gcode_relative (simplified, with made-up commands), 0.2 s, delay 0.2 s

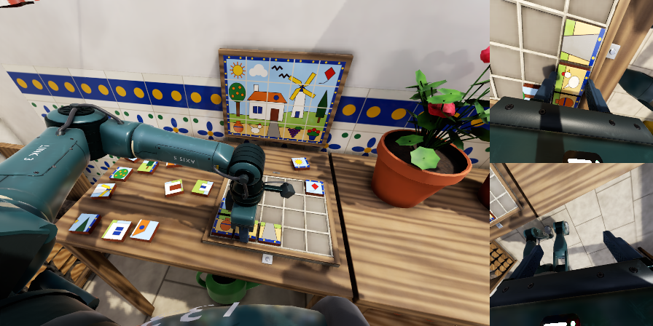R 303 -286 1081, 0 0 -100, 0 -100 0, 110. L 374 133 834, 0 0 -100, -98 -19 0, 51. Base. Head 22 41. Camera 107 31 1297, 70 28 -66, 37 -93 0

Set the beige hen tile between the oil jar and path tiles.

T2 G91 G1 X-0.1 Y-0.3 Z-0.4 A0.0 B0.0 C0.0 S61.1
